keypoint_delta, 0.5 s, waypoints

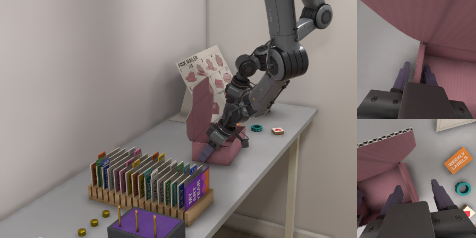R 188 660 1852, -26 96 14, 52 2 85, 66. L 75 745 1641, -54 83 16, 37 6 93, 32. Base. Camera 1552, -1 34 94, 100 3 0

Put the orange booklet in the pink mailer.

R528500537490502519554506492 L484413496567524529536529455 B500500500
